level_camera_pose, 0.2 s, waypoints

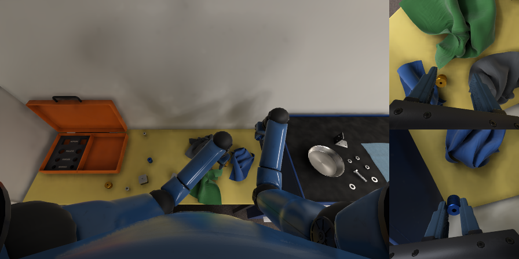R 347 744 434, 3 99 17, -99 0 15, 23. L 107 772 299, 0 100 0, -71 0 71, 60. Base. Head 0 57. Camera 887, 0 84 54, 100 0 0
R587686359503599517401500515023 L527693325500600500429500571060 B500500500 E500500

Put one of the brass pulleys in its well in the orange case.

R587686359503599517401500515018 L535696328501600500431501572060
